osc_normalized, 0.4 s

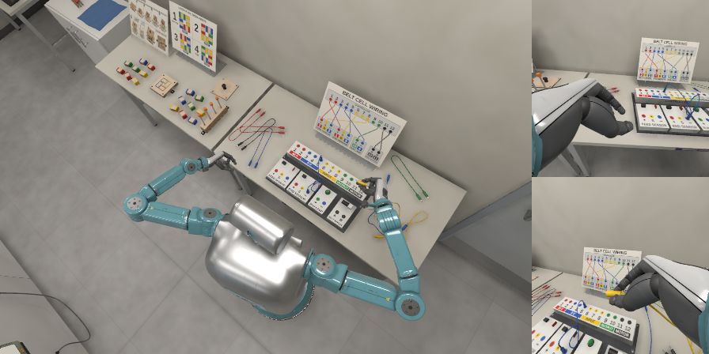R 449 -276 1199, 25 68 -69, 96 -24 11, 1, tips 15 35 125, 16 57 126, 7 45 63. L 377 323 1060, 6 -70 -71, -100 -9 0, 9, tips 15 -29 125, 15 -64 126, 6 -44 75. Base. Camera -71 -246 2387, 31 27 -91, 41 -90 -13

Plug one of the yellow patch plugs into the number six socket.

[0.362, 0.345, -0.428, -0.530, -0.018, 0.354, 0.99, 0.001, 0.041, -0.017, 0.008, -0.037, -0.018, 0.000, 0.000, -0.007, 0.000, 0.000, 0.000, 0.000, 0.000, 0.000, 0.81, 0.000, 0.000, 0.000, 0.000, 0.000, 0.000, 0.000, 0.000, 0.000, 0.000, 0.000, 0.000]
